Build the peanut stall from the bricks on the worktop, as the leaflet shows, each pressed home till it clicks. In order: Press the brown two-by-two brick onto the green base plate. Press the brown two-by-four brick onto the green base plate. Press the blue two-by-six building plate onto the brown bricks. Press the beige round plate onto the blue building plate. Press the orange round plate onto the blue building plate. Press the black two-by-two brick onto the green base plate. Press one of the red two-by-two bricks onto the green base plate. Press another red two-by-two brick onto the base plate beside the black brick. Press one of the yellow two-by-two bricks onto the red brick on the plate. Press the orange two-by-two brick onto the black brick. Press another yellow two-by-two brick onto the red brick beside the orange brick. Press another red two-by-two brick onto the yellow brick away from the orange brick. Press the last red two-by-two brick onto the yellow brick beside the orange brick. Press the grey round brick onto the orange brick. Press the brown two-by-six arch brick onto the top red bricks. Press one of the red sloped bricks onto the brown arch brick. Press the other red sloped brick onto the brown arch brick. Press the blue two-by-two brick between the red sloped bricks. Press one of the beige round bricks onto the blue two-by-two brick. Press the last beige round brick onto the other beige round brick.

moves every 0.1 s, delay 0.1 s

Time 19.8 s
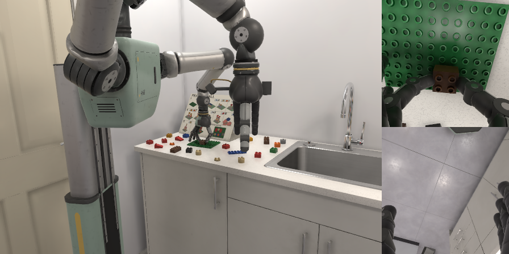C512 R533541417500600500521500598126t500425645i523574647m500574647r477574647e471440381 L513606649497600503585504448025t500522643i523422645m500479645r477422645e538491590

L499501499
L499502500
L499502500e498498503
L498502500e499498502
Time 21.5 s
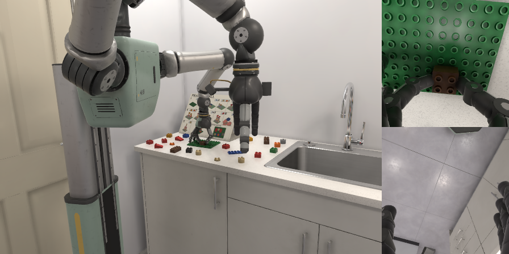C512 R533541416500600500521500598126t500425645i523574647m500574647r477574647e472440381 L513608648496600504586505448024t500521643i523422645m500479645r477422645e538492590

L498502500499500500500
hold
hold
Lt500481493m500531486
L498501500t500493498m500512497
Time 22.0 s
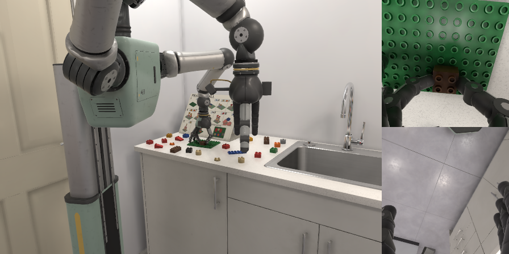C512 R533541416500600500521500598126t500425645i523574647m500574647r477574647e472440381 L513607648497600503586505448025t500522643i523422645m500479645r477422645e538492590

Lt500501500m500500501
L499501500
Lm500499500
L498499500t500501500m500500499
L498494500t500503500m500498499
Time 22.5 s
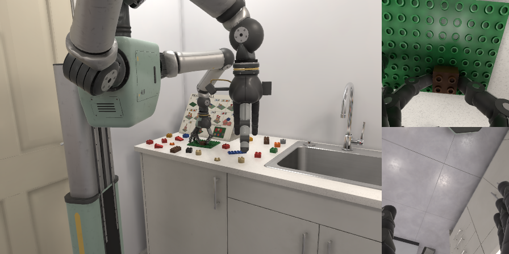C512 R533541417500600500521500598126t500425645i523574647m500574647r477574647e472440381 L513608648496600503586505448029t500524644i523422645m500477647r477422645e538492590

L497488499t500508500i500492496m500493499r500492496
L490483493500500499500t500510501i500486492m500491500r500486492
L480481486t500507501i500483489m500493501r500483489
L467485480i500487491r500487491
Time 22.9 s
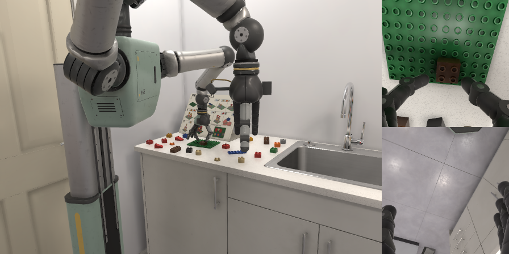C512 R533541417500600500521500598126t500425645i523574647m500574647r477574647e472440381 L510603647497600503586504448043t500531644i523413640m500470646r477413640e538489589

L458491474i500489492r500489492
L453495472499500500500
L453498472i500495496r500495496
L454502472
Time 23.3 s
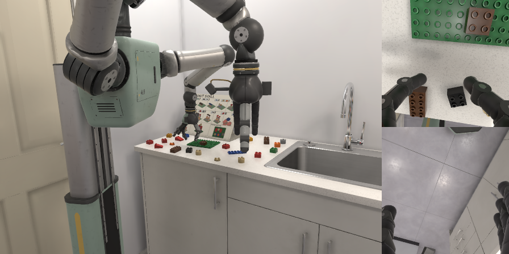C512 R533541417500600500521500598126t500425645i523574647m500574647r477574647e472440381 L493599636497600503586504448048t500533645i523400631m500468647r477400631e538488588

L455505472499499499500i500498498r500498498
L466507479e489505520
L477509487e492506514
L489506493e496506506
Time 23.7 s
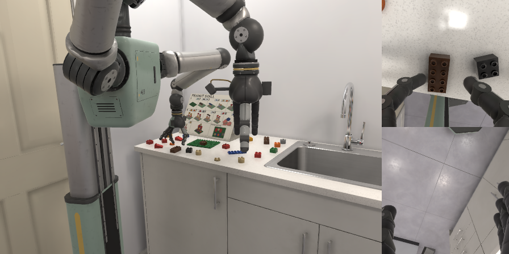C512 R533541417500600500521500598126t500425645i523574647m500574647r477574647e472440381 L477601626498600502586502449048t500533645i523398629m500468647r477398629e534491596

Le500503500
L499499499
hold
hold
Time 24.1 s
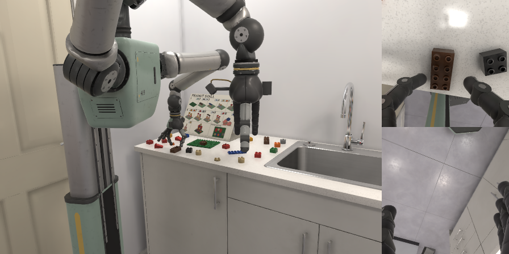C512 R533541417500600500521500598126t500425645i523574647m500574647r477574647e471440381 L475603625498600502586503449048t500533645i523398629m500468647r477398629e533493598

hold
hold
L499500500
L499500500
hold
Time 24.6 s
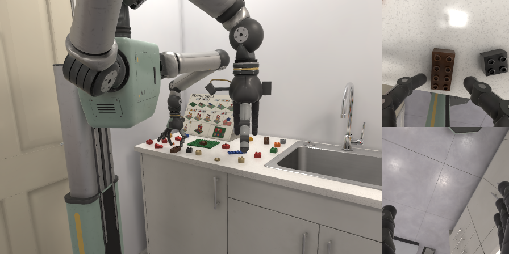C512 R533541417500600500521500598126t500425645i523574647m500574647r477574647e471440381 L475603625498600502586503449048t500533645i523398629m500468647r477398629e533493598

hold
L496506502500501500500t500497500m500504500
L494512504500502500500t500496500m500505500
L496512503t500496500m500505500
L498509501500500500500t500495500m500505500
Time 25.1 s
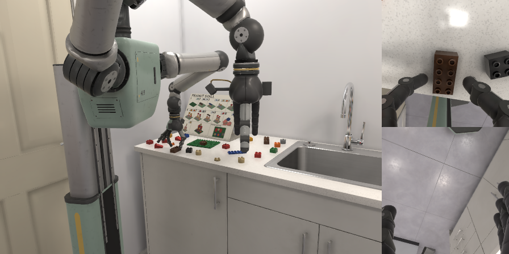C512 R533541417500600500521500598126t500425645i523574647m500574647r477574647e471440381 L474606626498600502585503448043t500531645i523398629m500471647r477398629e532495600

L499506499t500496500m500505500
Lt500495500m500505500
L499500499t500496500m500505500
Lt500496500m500505500
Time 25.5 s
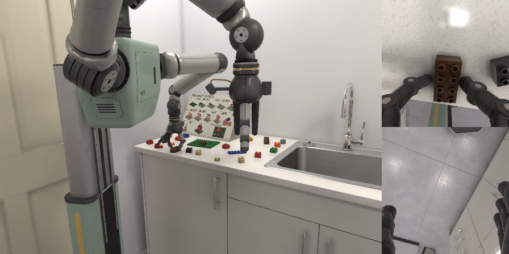C512 R533541417500600500521500598126t500425645i523574647m500574647r477574647e471440381 L474608627498600502585503448033t500527645i523398629m500476647r477398629e532496601

Lt500496500m500502500
Lt500491498i500502502m500515495r500502502
L500498500500499500500t500481493i500505504m500530486r500505504
L504491504500492500500t500473488i500506505m500541477r500506505
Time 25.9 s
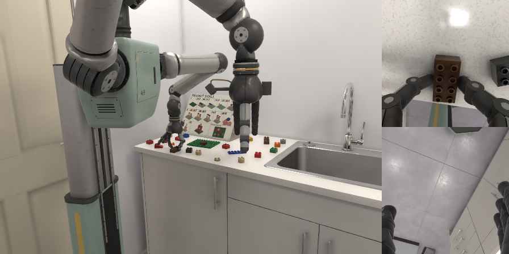C512 R533541417500600500521500598126t500425645i523574647m500574647r477574647e471440381 L474608627498600502585503448027t500524645i523398630m500479647r477398630e532496601

L510484510500483500500i500506505m500539478r500506505
L515484516500474499500t500472487i500506505m500539478r500506505
L519487520500468499500i500507505r500507505
L521491522499465500500i500507504r500507504
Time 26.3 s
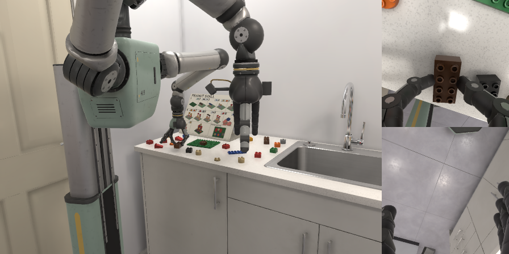C512 R533541417500600500521500598126t500425645i523574647m500574647r477574647e471440381 L479603632498600501597502475025t500523644i523406636m500480646r477406636e533492599

L521493522499465500500t500473488i500507504m500540478r500507504
L520494522500466499500i500507504r500507504
L520495522501465499500i500507504r500507504e494483504
L520495522501465500500i500507504r500507504e493484505
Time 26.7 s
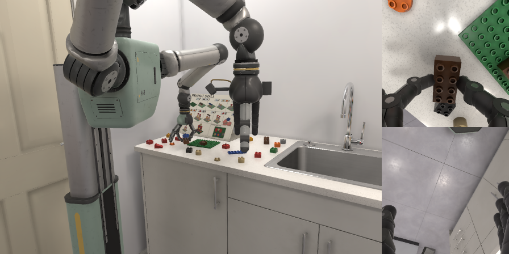C512 R533541417500600500521500598126t500425645i523574647m500574647r477574647e471440381 L489601642498600500596502526025t500523644i523414641m500480646r477414641e532486599

L521495521500465500500i500507503r500507503e494488505
L521496521500465500500e493489506
L521497521500466500500
L516498516501473500500
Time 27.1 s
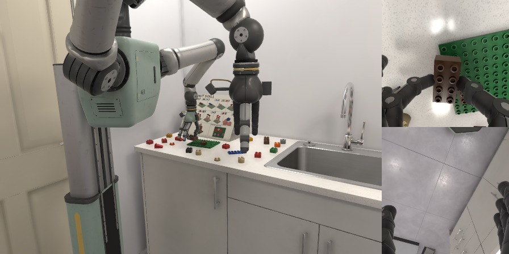C512 R533541417500600500521500598126t500425645i523574647m500574647r477574647e472440381 L498599651499600499570502571025t500523644i523422645m500480646r477422645e529479602

L510500511501481499500
L504501505500490499500
L500502501
hold
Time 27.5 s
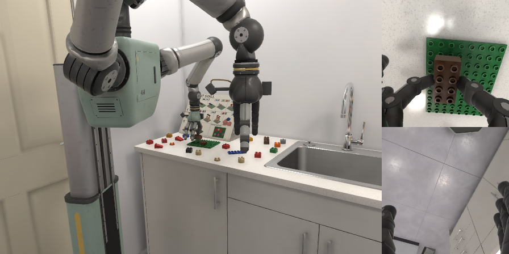C512 R533541417500600500521500598126t500425645i523574647m500574647r477574647e471440381 L503600656499600499551501586025t500523644i523423645m500480646r477423645e526477605

hold
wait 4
L499498499
hold
hold
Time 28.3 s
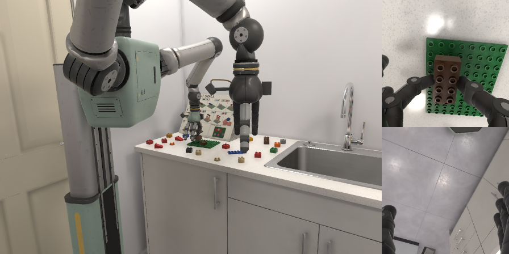C512 R533541417500600500521500598126t500425645i523574647m500574647r477574647e471440381 L502600655499600499551501586025t500523644i523423645m500480646r477423645e526478605

L499499499
L499500499
L498503498500500501500
L497506498500500502500
L497507498
L498506499
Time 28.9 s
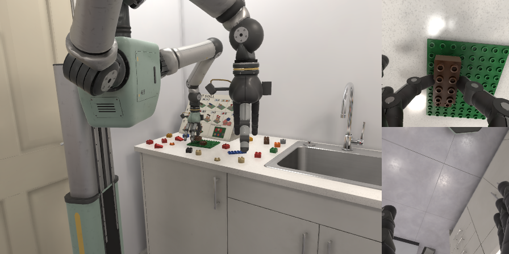C512 R533541417500600500521500598126t500425645i523574647m500574647r477574647e471440381 L502602655498600499551502586025t500523644i523423645m500480646r477423645e526479605

L499507499
L500507498
L500505499
L500503499
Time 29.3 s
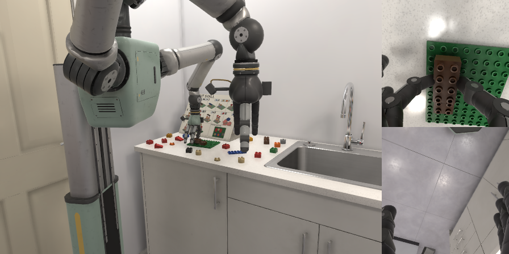C512 R533541417500600500521500598126t500425645i523574647m500574647r477574647e471440381 L502605655498600499551502586025t500523644i523423645m500480646r477423645e526481605

L499502499
L499503499
L499506499
L499509499499500500500
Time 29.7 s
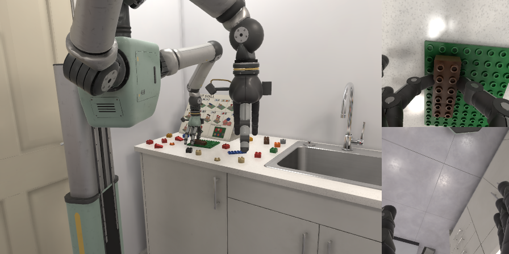C512 R533541417500600500521500598126t500425645i523574647m500574647r477574647e471440381 L502607655498600499551502586025t500523644i523423645m500480646r477423645e526482606

L499511499
L499513499499500501500
L499512499
L499510499
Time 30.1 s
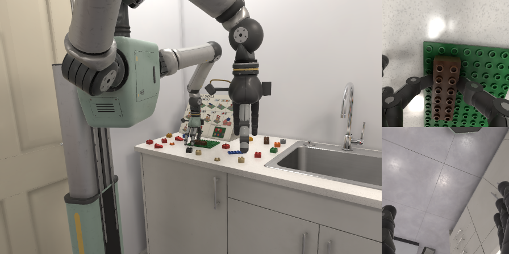C512 R533541416500600500521500598126t500425645i523574647m500574647r477574647e472440381 L502608655497600499552502586024t500522644i523423645m500480646r477423645e526483607

L499506499
L498501499499500500500
L498501499
hold
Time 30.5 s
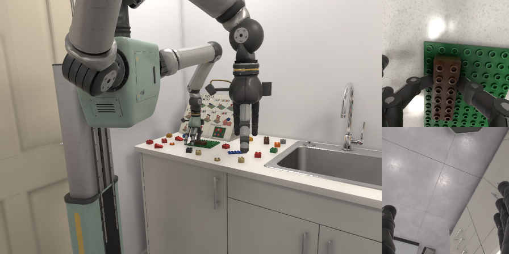C512 R533541416500600500521500598126t500425645i523574647m500574647r477574647e472440381 L502608655497600499552502586025t500522644i523423645m500480646r477423645e526483606

hold
hold
L499501499t500480492m500532485
L499500499t500493498m500512497
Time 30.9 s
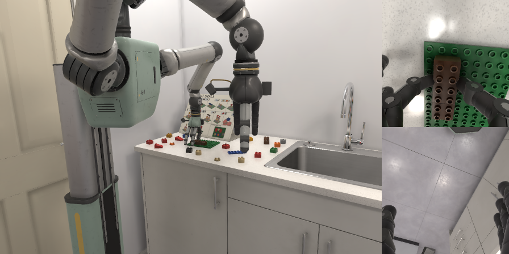C512 R533541417500600500521500598126t500425645i523574647m500574647r477574647e472440381 L502607655497600499552502586025t500522644i523423645m500480646r477423645e526483606

Lt500501500m500500501
L499500499m500499500
L499499499
L498498499t500501500m500500499
L498494499t500503500i500497499m500497499r500497499
L499489499t500508500i500490495m500492499r500490495
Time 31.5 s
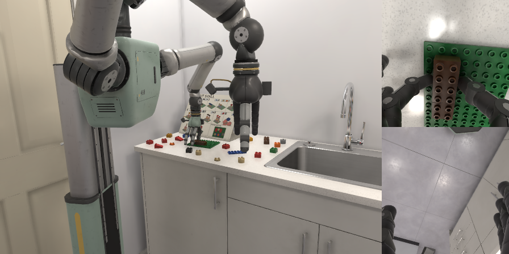C512 R533541417500600500521500598126t500425645i523574647m500574647r477574647e472440381 L502607655497600499552503586030t500525644i523422645m500477647r477422645e526482606

L499489499t500510501i500486493m500490500r500486493
L499493499t500506501i500486492m500494501r500486492
Li500488492r500488492
L499498500i500489492r500489492
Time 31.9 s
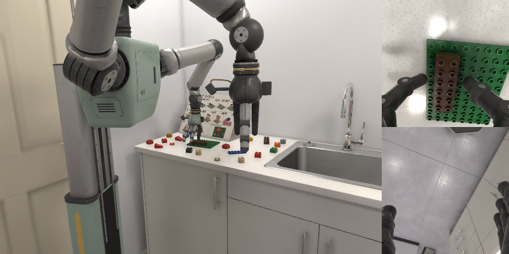C512 R533541417500600500521500598126t500425645i523574647m500574647r477574647e471440381 L502604655497600499552503586047t500533645i523408637m500468647r477408637e526480605

hold
Li500495496r500495496
hold
Lt500506502m500494501
Lt500520504m500480503
